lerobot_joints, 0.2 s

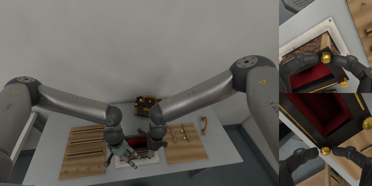R joints 91 8 -129 111 -53 -12 -150, 372 -44 124, 0 0 -100, 93 -37 0, 22, tips 0 -21 129, 23 102 129, 0 19 130, -23 102 129. L joints 75 32 -112 121 -70 -27 66, 333 128 124, 0 0 -100, 38 93 0, 23, tips 0 21 129, 23 -102 129, 0 -20 130, -23 -102 129. Torso joints 929. Base. Camera 134 8 829, 66 6 -75, 9 -100 0
{"right_j1.pos": 91.2, "right_j2.pos": 8.4, "right_j3.pos": -128.9, "right_j4.pos": 110.7, "right_j5.pos": -52.9, "right_j6.pos": -11.8, "right_j7.pos": -150.3, "right_grip.pos": 18, "right_thumb_x.pos": 0.0, "right_thumb_y.pos": -20.9, "right_thumb_z.pos": 129.0, "right_index_x.pos": 23.0, "right_index_y.pos": 102.5, "right_index_z.pos": 129.2, "right_middle_x.pos": 0.0, "right_middle_y.pos": 19.2, "right_middle_z.pos": 130.3, "right_ring_x.pos": -23.0, "right_ring_y.pos": 102.4, "right_ring_z.pos": 129.1, "left_j1.pos": 74.8, "left_j2.pos": 31.6, "left_j3.pos": -112.0, "left_j4.pos": 121.4, "left_j5.pos": -70.4, "left_j6.pos": -26.7, "left_j7.pos": 65.7, "left_grip.pos": 18, "left_thumb_x.pos": 0.0, "left_thumb_y.pos": 21.3, "left_thumb_z.pos": 129.0, "left_index_x.pos": 23.0, "left_index_y.pos": -102.4, "left_index_z.pos": 129.1, "left_middle_x.pos": 0.0, "left_middle_y.pos": -19.7, "left_middle_z.pos": 130.3, "left_ring_x.pos": -23.0, "left_ring_y.pos": -102.2, "left_ring_z.pos": 129.2, "t1.pos": 929.4, "forward.pos": 0.0, "left.pos": 0.0, "turn_left.pos": 0.0}

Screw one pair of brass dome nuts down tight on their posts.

{"right_j1.pos": 91.1, "right_j2.pos": 8.4, "right_j3.pos": -128.9, "right_j4.pos": 110.7, "right_j5.pos": -53.0, "right_j6.pos": -11.8, "right_j7.pos": -150.2, "right_grip.pos": 17, "right_thumb_x.pos": 0.0, "right_thumb_y.pos": -19.8, "right_thumb_z.pos": 129.0, "right_index_x.pos": 23.0, "right_index_y.pos": 101.9, "right_index_z.pos": 129.5, "right_middle_x.pos": 0.0, "right_middle_y.pos": 19.4, "right_middle_z.pos": 130.3, "right_ring_x.pos": -23.0, "right_ring_y.pos": 102.4, "right_ring_z.pos": 129.1, "left_j1.pos": 74.8, "left_j2.pos": 31.7, "left_j3.pos": -112.0, "left_j4.pos": 121.4, "left_j5.pos": -70.3, "left_j6.pos": -26.6, "left_j7.pos": 65.7, "left_grip.pos": 18, "left_thumb_x.pos": 0.0, "left_thumb_y.pos": 20.3, "left_thumb_z.pos": 129.0, "left_index_x.pos": 23.0, "left_index_y.pos": -102.0, "left_index_z.pos": 129.4, "left_middle_x.pos": 0.0, "left_middle_y.pos": -20.0, "left_middle_z.pos": 130.1, "left_ring_x.pos": -23.0, "left_ring_y.pos": -101.8, "left_ring_z.pos": 129.8, "t1.pos": 929.5, "forward.pos": 0.0, "left.pos": 0.0, "turn_left.pos": 0.0}
